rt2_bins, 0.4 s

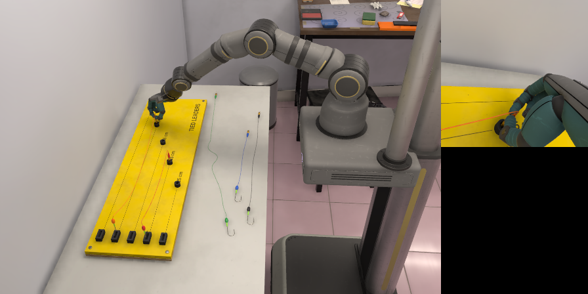R 673 -150 51, 17 18 -97, 73 -68 0, 0, tips 15 30 90, 16 45 92, 6 37 60. Base. Camera 286 1091 935, 10 -77 -63, -99 -10 -4

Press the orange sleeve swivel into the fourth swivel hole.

0 128 128 120 128 128 128 253 127 123 132 127 132 132 128 128 125 128 128 128
